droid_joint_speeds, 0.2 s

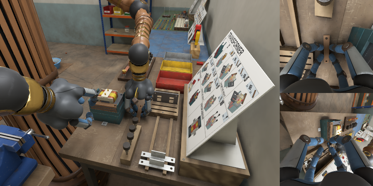R joints 91 54 -99 121 95 -82 -20, 476 -235 185, -6 70 -71, 66 56 50, 35, tips 0 -27 179, 28 0 179, 0 28 179, -28 0 178. L joints 25 64 -104 96 62 -80 132, 591 -12 19, 0 0 -100, -56 -83 0, 33, tips 0 26 179, 26 0 179, 0 -26 179, -26 0 179. Torso joints 471. Base. Camera 788 -573 542, -27 77 -58, 95 32 0

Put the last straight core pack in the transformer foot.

[0.00, 0.00, 0.00, 0.00, 0.00, 0.00, 0.00, 0.82, 0.000, 0.000, 0.000, 0.000, 0.000, 0.000, 0.000, 0.000, 0.000, 0.000, 0.000, 0.000, 0.00, 0.00, 0.00, 0.00, 0.00, 0.00, 0.00, 0.87, 0.000, -0.027, 0.000, -0.024, 0.000, 0.000, 0.000, 0.021, 0.000, 0.021, 0.000, 0.000, 0.000, 0.000, 0.000, 0.00]
